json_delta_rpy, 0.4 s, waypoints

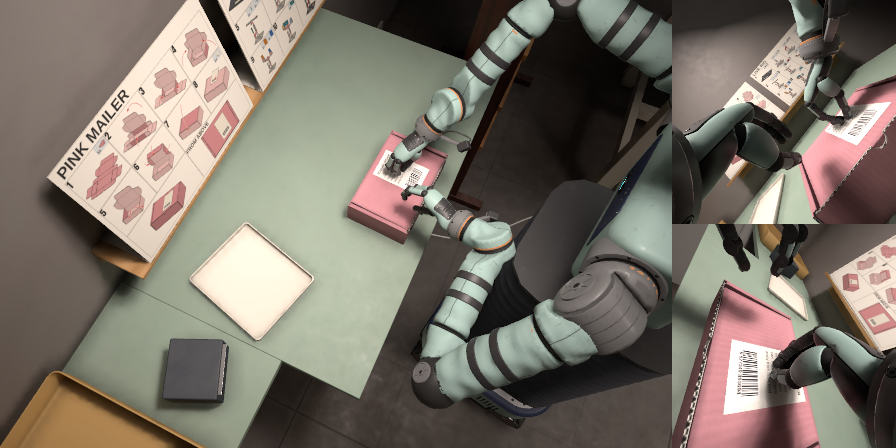R 481 39 82, 3 7 -100, 46 89 7, 2, tips 13 32 104, 18 47 105, 4 47 105. L 404 122 141, 63 1 -77, -77 11 -63, 23, tips 12 -21 105, 18 -57 105, 4 -57 105. Base. Camera 248 636 1178, 23 -33 -92, -81 -59 1

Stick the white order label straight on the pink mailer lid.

{"right": {"position": {"x": -1.6, "y": 0.6, "z": 7.6}, "rotation": {"roll": 0.0, "pitch": 0.1, "yaw": 0.0}, "thumb": {"thumb_x": -0.6, "thumb_y": -0.1, "thumb_z": 0.0}, "index": {"index_x": 0.0, "index_y": 0.1, "index_z": 0.0}, "middle": {"middle_x": 0.0, "middle_y": 0.8, "middle_z": 0.0}}, "left": {"position": {"x": 19.5, "y": 63.1, "z": 7.3}, "rotation": {"roll": 0.7, "pitch": 14.3, "yaw": -9.1}, "grip": 0.33, "thumb": {"thumb_x": 0.0, "thumb_y": 1.5, "thumb_z": 0.0}, "index": {"index_x": 0.0, "index_y": -2.6, "index_z": 0.4}, "middle": {"middle_x": 0.0, "middle_y": -2.5, "middle_z": 0.0}}, "base": {"forward": 0.1, "left": 0.0, "turn_left": 0.0}}
